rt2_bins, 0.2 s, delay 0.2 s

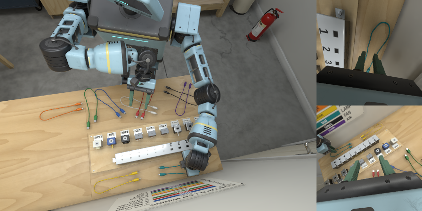R 443 83 1139, 67 -5 -74, -6 -100 1, 56. L 660 355 934, 7 1 -100, 95 31 7, 22. Base. Camera 690 139 1847, -34 4 -94, -12 99 9

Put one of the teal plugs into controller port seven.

0 128 128 128 128 128 128 125 128 128 111 130 121 129 221 128 128 128
